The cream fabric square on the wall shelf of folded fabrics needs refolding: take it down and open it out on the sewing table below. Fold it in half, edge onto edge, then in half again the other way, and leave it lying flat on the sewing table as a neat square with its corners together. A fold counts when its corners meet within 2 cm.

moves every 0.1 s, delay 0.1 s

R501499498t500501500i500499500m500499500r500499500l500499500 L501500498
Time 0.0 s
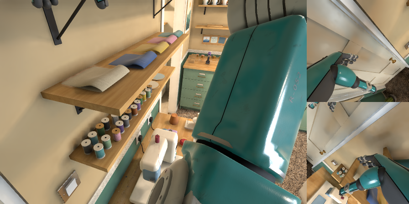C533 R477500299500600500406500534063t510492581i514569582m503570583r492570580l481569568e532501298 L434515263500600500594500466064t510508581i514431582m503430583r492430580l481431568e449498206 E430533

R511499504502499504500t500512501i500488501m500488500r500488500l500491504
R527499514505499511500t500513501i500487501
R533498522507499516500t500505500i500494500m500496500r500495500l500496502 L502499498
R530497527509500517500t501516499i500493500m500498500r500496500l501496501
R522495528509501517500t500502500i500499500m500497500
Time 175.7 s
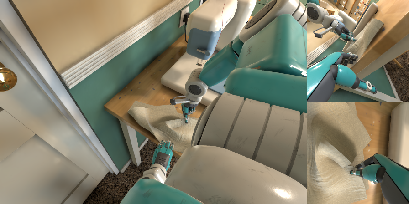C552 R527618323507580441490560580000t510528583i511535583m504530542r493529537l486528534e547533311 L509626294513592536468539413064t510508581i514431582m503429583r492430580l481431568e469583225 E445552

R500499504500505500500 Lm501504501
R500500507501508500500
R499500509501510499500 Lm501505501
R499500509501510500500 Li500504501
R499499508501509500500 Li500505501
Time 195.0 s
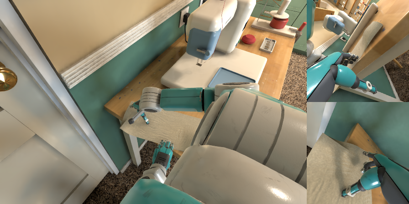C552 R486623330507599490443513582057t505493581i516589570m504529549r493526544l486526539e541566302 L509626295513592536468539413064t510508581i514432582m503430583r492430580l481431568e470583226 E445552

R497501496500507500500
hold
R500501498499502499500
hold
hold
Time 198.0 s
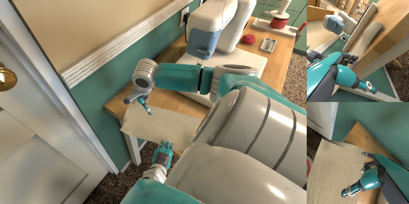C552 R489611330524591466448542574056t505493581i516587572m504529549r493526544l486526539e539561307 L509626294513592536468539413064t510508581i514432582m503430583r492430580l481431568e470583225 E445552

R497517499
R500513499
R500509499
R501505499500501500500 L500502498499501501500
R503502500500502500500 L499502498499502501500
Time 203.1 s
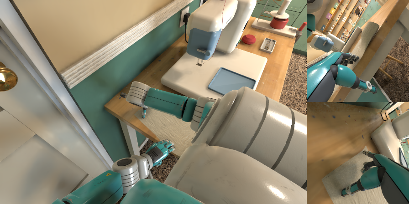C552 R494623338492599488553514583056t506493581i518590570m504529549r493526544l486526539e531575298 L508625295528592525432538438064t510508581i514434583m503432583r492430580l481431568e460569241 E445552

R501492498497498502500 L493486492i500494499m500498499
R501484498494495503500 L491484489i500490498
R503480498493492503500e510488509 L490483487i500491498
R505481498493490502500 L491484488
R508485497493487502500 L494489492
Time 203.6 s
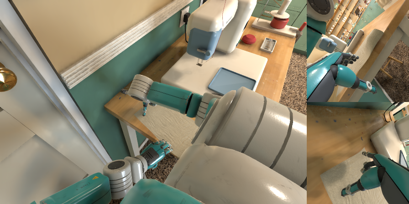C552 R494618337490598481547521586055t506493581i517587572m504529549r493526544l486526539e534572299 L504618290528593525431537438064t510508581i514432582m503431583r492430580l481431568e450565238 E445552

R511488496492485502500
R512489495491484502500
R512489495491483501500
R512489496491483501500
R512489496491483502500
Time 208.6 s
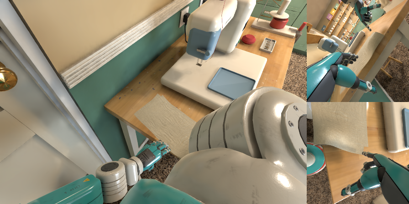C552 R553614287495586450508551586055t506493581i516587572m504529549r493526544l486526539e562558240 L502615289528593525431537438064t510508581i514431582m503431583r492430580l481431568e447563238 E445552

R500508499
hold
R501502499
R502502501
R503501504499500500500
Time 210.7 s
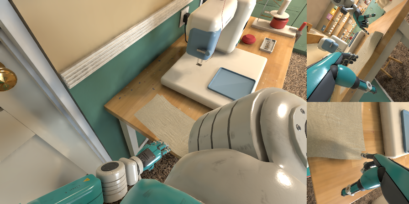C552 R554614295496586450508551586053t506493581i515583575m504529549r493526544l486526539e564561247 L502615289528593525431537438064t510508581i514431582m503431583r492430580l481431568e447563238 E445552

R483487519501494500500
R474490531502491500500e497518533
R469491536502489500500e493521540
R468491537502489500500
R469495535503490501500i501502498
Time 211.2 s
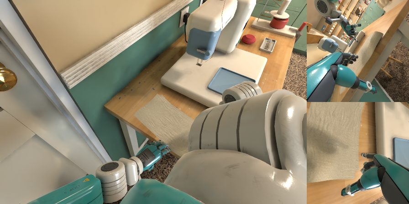C552 R544609307502587451497549587053t506493581i515584575m504529549r493526544l486526539e564565259 L502615289528593525431537438064t510508581i514431582m503431583r492430580l481431568e447563238 E445552

R470499533504491501500
R470504532504491501500
R471507532505491501500
R472508532506492502500
R471508532506492502500
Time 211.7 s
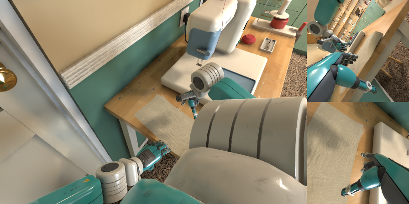C552 R527610327509591459480542588053t506493581i516583575m504529549r493526544l486526539e558569280 L502615289528593525431537438064t510508581i514431582m503431583r492430580l481431568e447563238 E445552

R471508531505491501500
R473507529505492501500
R484504518504495501500
hold
R500499498i500502498
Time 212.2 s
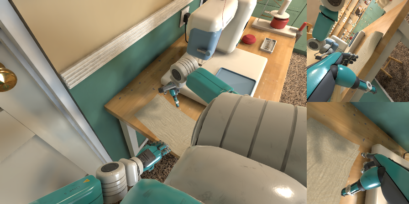C552 R515614341512594467468535588053t506493581i516584574m504529549r493526544l486526539e548570293 L502615289528593525431537438064t510508581i514431582m503431583r492430580l481431568e447563237 E445552

hold
hold
R500500499
R498503500
R495508503
R494510503
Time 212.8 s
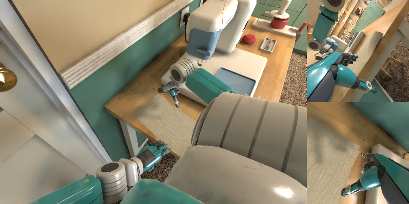C552 R515614341512594467468535588053t506493581i516584574m504529549r493526544l486526539e547570293 L502615289528593525431537438064t510508581i514431582m503431583r492430580l481431568e447563238 E445552

R497510501
R500507499
hold
R500500498i500502498
hold
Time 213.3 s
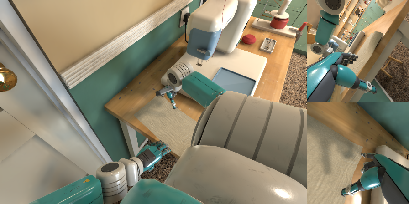C552 R513619343512594467468535588053t506493581i516584574m504529549r493526544l486526539e544571294 L502615289528593525431537438064t510508581i514431582m503431583r492430580l481431568e447563238 E445552

hold
R501501499
R502503499
R501502500
R499501500
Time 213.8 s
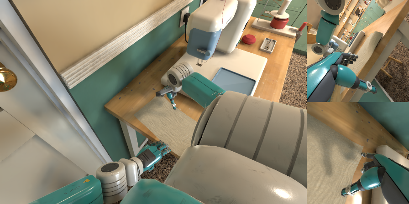C552 R513620343512594467468535588053t506493581i517585574m504529549r493526544l486526539e544572294 L502615289528593525431537438064t510508581i514431582m503431583r492430580l481431568e447563238 E445552

R497501502
R495500504
R494500505
R494500505
R494500505i501502498
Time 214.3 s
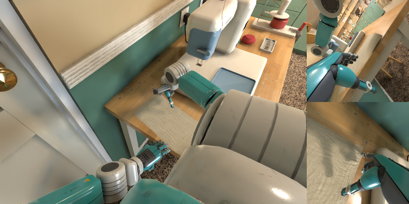C552 R511620346512594468468534588053t506493581i515585574m504529549r493526544l486526539e541572296 L502615289528593525431537438064t510508581i514431582m503431583r492430580l481431568e447563238 E445552

R494500504
hold
hold
hold
R500494499
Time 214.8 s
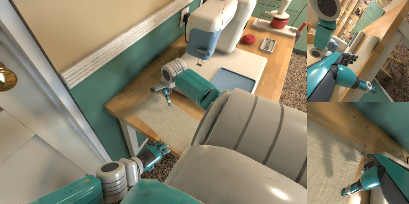C552 R509620347512594468468534588053t506493581i515585574m504529549r493526544l486526539e539572298 L502615289528593525431537438064t510508581i514431582m503431583r492430580l481431568e447563238 E445552

R500488499
R499487499500504500500
R498490499501507500500
R499494499501505500500
Ri500502498
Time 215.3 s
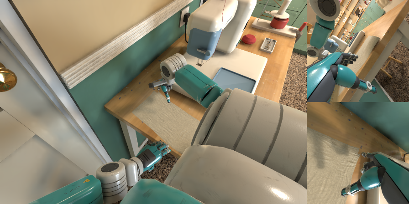C552 R509615348510594468473534590054t506493581i516585573m504529549r493526544l486526539e540571298 L502615289528593525431537438064t510508581i514431582m503431583r492430580l481431568e447563237 E445552

R500498498500501500500
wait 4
R501499498
hold
hold
hold
R498498500502507500500t504505501i494479510
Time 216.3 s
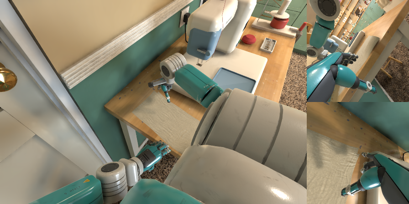C552 R509615347510594467475534591054t506493581i516586573m504529549r493526544l486526539e540571298 L502615289528593525431537438064t510508581i514431582m503431583r492430580l481431568e447563238 E445552

R496497501503514500500
R494497502504518500500
R494497502504518500500i499495501
R494497502504518500500t500504501i499498501
R495496502504517500500t500510501i500494501m500500498r500501499l501500499
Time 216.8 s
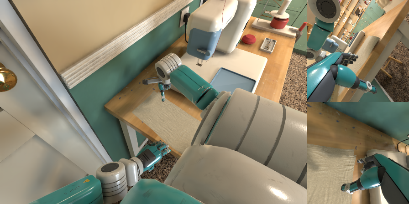C552 R506614349503596471496530595038t510498582i510564584m504529549r493526544l486526539e537573297 L502615289528593525431537438064t510508581i514431582m503431583r492430580l481431568e447563238 E445552

R495496502504517500500t500501500i500501500m500500499r500501500l501500500
R494497502504518500500t500504500i500498500
R494498502504518500500t500494499i500503499m500500501l500500501
R495498501504518499500t500501500i500501500
R496500501504517499500t500506500i500494501m500500499r500500499l500500499
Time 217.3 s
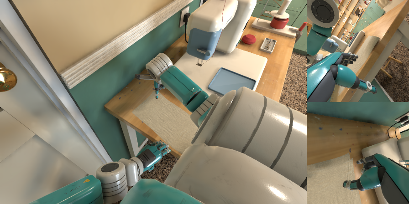C552 R503613351494597478527523593031t510503583i510561584m504529548r494527544l486526539e532575297 L502615289528593525431537438064t510508581i514431582m503431583r492430580l481431568e447563238 E445552

R496503501504517498500t500497499i500501499m500500501r500499500l500499500
R496504500503517497500i500502499m500500501l500500501
R496504500503517497500m500500501l500500501
R496504499504517497500t500497500
R497504500504517497500
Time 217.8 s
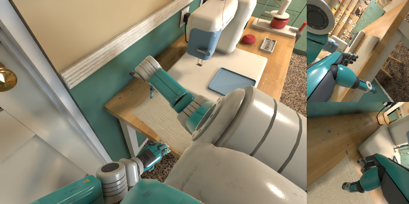C552 R500615352492599486556516581036t510500582i510562583m504529549r494526544l486526540e524576298 L502615289528593525431537438064t510508581i514431582m503431583r492430580l481431568e447563238 E445552

R497504500504517497500
R496504500504518497500
R496504500504518497500
R496503500503516497500
R498501499502509498500
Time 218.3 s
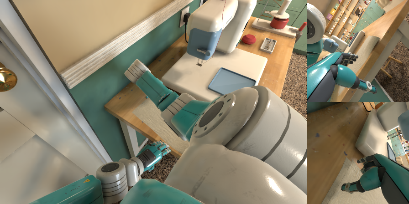C552 R499617353495600495578508562037t510499582i510563583m504529549r494526544l486526540e515575299 L502615289528593525431537438064t510508581i514431582m503431583r492430580l481431568e447563238 E445552

hold
hold
hold
hold
R499503499501496499500
R499507500502493497500
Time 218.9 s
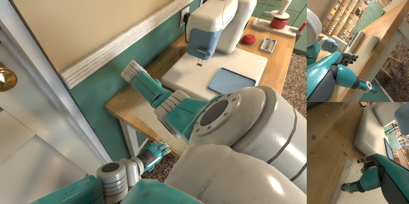C552 R498618354497600497584504553037t510499582i510563583m504529549r494526544l486526540e512574299 L502615289528593525431537438064t510508581i514431582m503431583r492430580l481431568e447563238 E445552

R499507499502494498500
R500506498501497499500
R501505498
R501502499
R500501499500499501500
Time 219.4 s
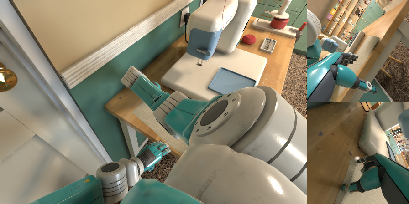C552 R497622354500600499580501560037t510499582i510563583m504529549r494526544l486526540e511574299 L502615289528593525431537438064t510508581i514431582m503431583r492430580l481431568e447563238 E445552

R500501499500497501500
R500501500500493500500i501500500
R499501500500490500500
R498501501500488500500i502500500
R498501501500488500500t501501500i502499500
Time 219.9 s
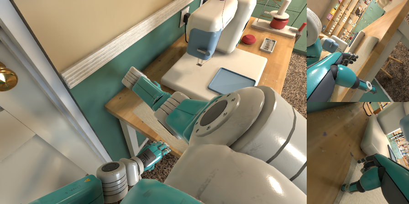C552 R497622355500600500576500565038t510498582i509564583m504529549r494526544l486526540e512575299 L502615289528593525431537438064t510508581i514431582m503431583r492430580l481431568e447563238 E445552

R498501500500488500500
R498501500499489501500
R499501500499490501500i502498501
R499501500500492500500t500502501
R499501499500495500500
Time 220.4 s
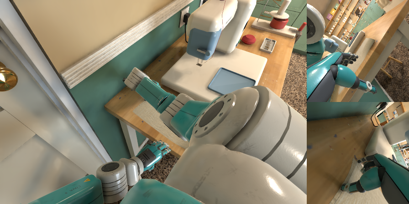C552 R496622357499600499560501580038t511498582i509564582m504529549r494526544l486526540e515576299 L502615289528593525431537438064t510508581i514431582m503431583r492430580l481431568e447563238 E445552

hold
Ri502498501
hold
R500500498t499502500
R500495498
R501488498t500507501i501492501m500500499l500500499
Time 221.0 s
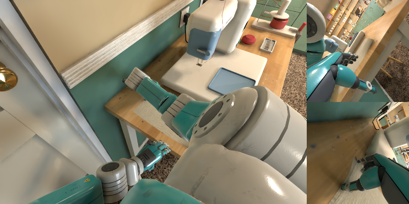C552 R495622357500600499556501583037t510500583i510563583m504529549r494526544l486526540e516576299 L502615289528593525431537438064t510508581i514431582m503431583r492430580l481431568e447563238 E445552

R502484497499498501500t500512501i500487501m500500498r500500498l500500498
R502483495498497501500t500497499i499502499m500499500r500501500l501500500
R505486493494494502500i499507499m500500501l500500501
R507489491490490504500r500500501l500500501
R507490491489488505500e517496504
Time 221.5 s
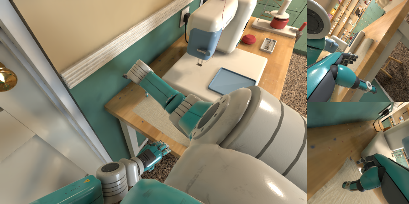C552 R496615355497600493550508586034t510501582i510561583m504529549r494527543l486526539e520576298 L502615289528593525431537438064t510508581i514431582m503431583r492430580l481431568e447563238 E445552

R507490490489488505500t500499500
R507491490489489505500
R507491490488489505500
R508491490488488505500
R507491490490489505500
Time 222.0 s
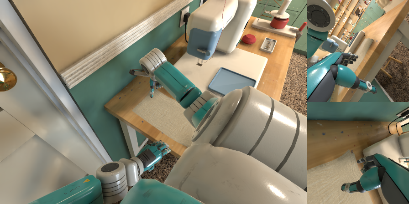C552 R500610350492595471530530591037t510499582i510563583m504529549r494526544l486526540e529574299 L502615289528593525431537438064t510508581i514431582m503431583r492430580l481431568e447563238 E445552

R504494493494493503500
hold
hold
R517499486499500500500
R534498472498498501500
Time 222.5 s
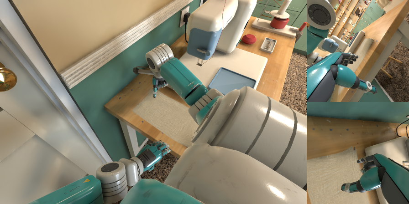C552 R502609347492592463520538590037t510499582i510563583m504529549r494526544l486526540e531573299 L502615289528593525431537438064t510508581i514431582m503431583r492430580l481431568e447563237 E445552

R542497466497497501500
R541497466497497500500
R540498466497498500500
R540498466497497500500
R539499467497497500500
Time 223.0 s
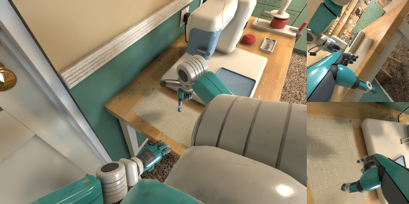C552 R523608330492590458516543589037t510499582i510563583m504529549r494526544l486526540e549574285 L502615289528593525431537438064t510508581i514431582m503431583r492430580l481431568e447563238 E445552

R537500467497497500500
R535501466497498500500
R534502466498498500500
R533503466498497500500
R533503466497497500500
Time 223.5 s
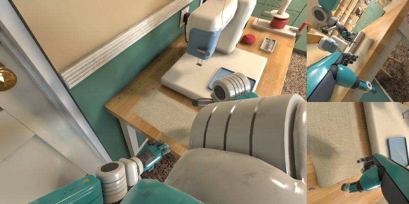C552 R542608313494588453512547587037t510499582i510563583m504529549r494526544l486526540e559571265 L502615289528593525431537438064t510508581i514431582m503431583r492430580l481431568e447563238 E445552

R533503466497497500500
R531503468497498501500
R519502479
R507500492500499500500
hold
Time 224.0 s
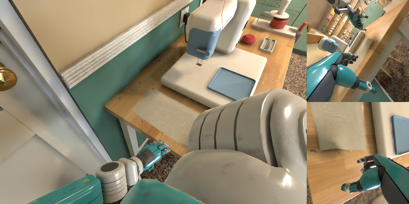C552 R555610299495586450508551586037t510499582i510563583m504529549r494526544l486526540e562564249 L502615289528593525431537438064t510508581i514431582m503431583r492430580l481431568e447563238 E445552

R500500499
R500501500
R501504510503496500500
R502507521507491500500
R502510527509489500500
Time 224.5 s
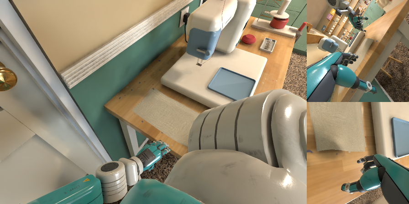C552 R556611301496587451506549587037t510499582i510563583m504529549r494526544l486526540e562565250 L502615289528593525431537438064t510508581i514431582m503431583r492430580l481431568e447563238 E445552

R502510525509489500500
R501510517506493500500
R501510507503497500500
R500510502
R500510499
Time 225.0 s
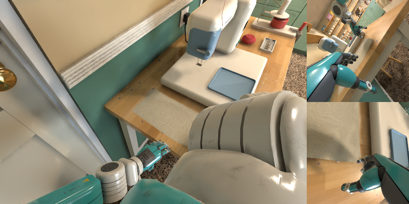C552 R556616312503592461492539592037t510499582i510563583m504529549r494526544l486526540e562567257 L502615289528593525431537438064t510508581i514431582m503431583r492430580l481431568e447563238 E445552

R500506499
hold
hold
R500502499
Ri500501499
R499502500i500502499
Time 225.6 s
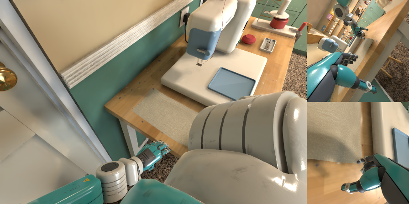C552 R556619313503593462492538592036t510499582i509561583m504529549r494526544l486526540e561569258 L502615289528593525431537438064t510508581i514431582m503431583r492430580l481431568e447563238 E445552

R499502501i501503499
R498502502i501504500
R498501502i501506500
R498501501i501508500
Ri502509499
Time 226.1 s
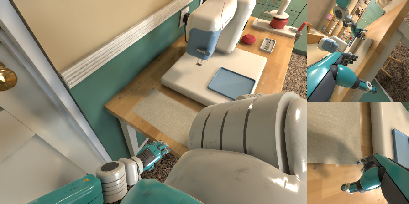C552 R556619314503592462492538592035t510499582i509558583m504529549r494526544l486526540e561569259 L502615289528593525431537438064t510508581i514431582m503431583r492430580l481431568e447563239 E445552

Ri502511498
Ri502512498
R500500498i502512498 L499498499
R500494498i502513498 L490491500501499500500
R498488498500499500500 L481484501501498500500
R488485496500495500500i500501499 L476480500501498499500
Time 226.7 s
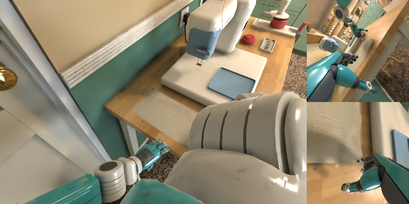C552 R555619314503592462492538592037t510499582i511563583m504529549r494526544l486526540e561569260 L501615289528593525431537438064t510508581i514431582m503431583r492430580l481431568e445562238 E445552

R476486494500491500500i498494501 L475479499501497499500
R465490492500487500500i498493501 L475478500501497499500
R459494492500484500500 L476479501500497500500
R461499494500487500500 L476479501500497500500
R468503495500491500500 L476479501501497500500
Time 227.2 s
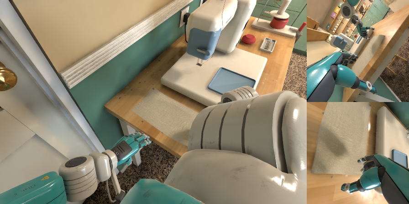C552 R542613312510592463476538589038t510499582i510564582m504529549r494526544l486526540e561569259 L487603290527592528435539435064t510508581i514431582m503431583r492430580l481431568e436552235 E445552

R480508497 L475479500501497499500
R490511498 L475480500
R497512498 L476480501501498499500
R499511498 L478480501501497500500
R500506499 L486487500
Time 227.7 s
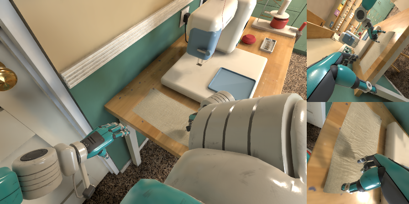C552 R532617311513592464469538587037t510499582i510563583m504529549r494526544l486526540e558572261 L474592291527591530439541432064t510508581i514431582m503431583r492430580l481431568e430541231 E445552

L495495499
R501500499
hold
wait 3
L501500498
hold
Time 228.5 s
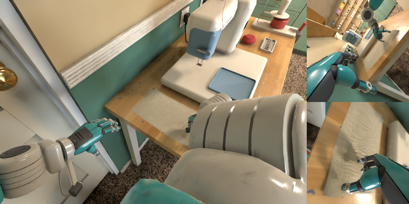C552 R532619311513592464469538587037t510499582i510563583m504529549r494526544l486526540e558572261 L471589292526591531440541431064t510508581i514431582m503431583r492430580l481431568e429537230 E445552

hold
hold
R499500496
R497500493i500500501
R496500491500501500500
R495500490i502499501
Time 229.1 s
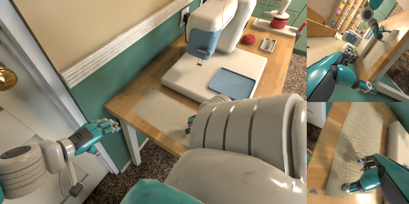C552 R532619310513592464469538587038t510499582i509564583m504529549r494526544l486526540e558573260 L471589292526591531440541431064t510508581i514431582m503431583r492430580l481431568e429538229 E445552

R495501490499502500500i502498500
R495501490i502498500
R495501489500502500500
R495500489i502498500e501498495
R495500489500501500500e503496498
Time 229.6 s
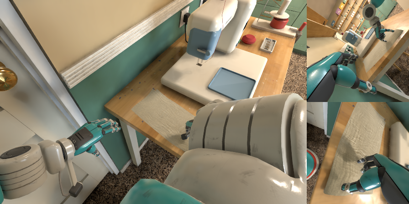C552 R529619306512592464471538588037t510499582i509563583m504529549r494526544l486526540e557573256 L471589292526591531440541431064t510508581i514431582m503431583r492430580l481431568e429538230 E445552

R495500490499501500500e503497499
Re501499500
hold
hold
hold
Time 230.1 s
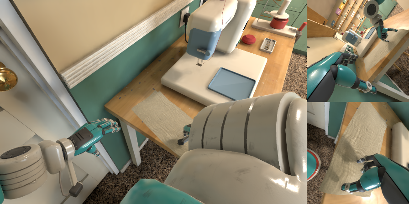C552 R527619302511592463473539588037t510499582i511562583m504529549r494526544l486526540e558572255 L471589292526591531440541431064t510508581i514431582m503431583r492430580l481431568e429538230 E445552

R501492498t500512500i499487500
R502485498501501500500
R509488500504506500500t500511500i499491500
R517495501507512500500t500502500
R522499501509515500500t500502500
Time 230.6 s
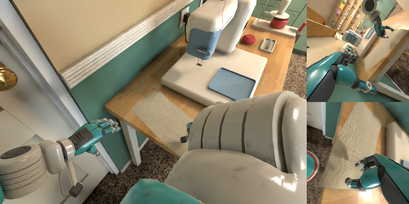C552 R530615302509594466478535591019t510511582i510550583m504529549r494526544l486526540e559570254 L471589292526591531440541431064t510508581i514431582m503431583r492430580l481431568e429538229 E445552

R523501501509515500500t500502499i500495499m500500499
R523502501510515500500t500509499i501489498m500500498r500500498l500500499
R523502501510515500500t500501500i500501500m500499500r499500500l501500500 L500500499
R523501501509515500500m500500501r500500501l501500500e496496486
R523501501509515500500r500500501e500494490
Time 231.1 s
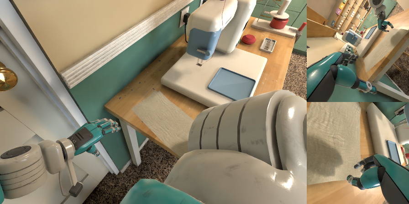C552 R541616304501598481505519598012t510515582i510546582m504528548r493526543l486526539e556569243 L471590292526591531440541431064t510508581i514431582m503431583r492430580l481431568e429538230 E445552

R523502501510515500500i500502500e500494491
R521502500509514500500e500495492
R513501500505509500500
R505500499
hold
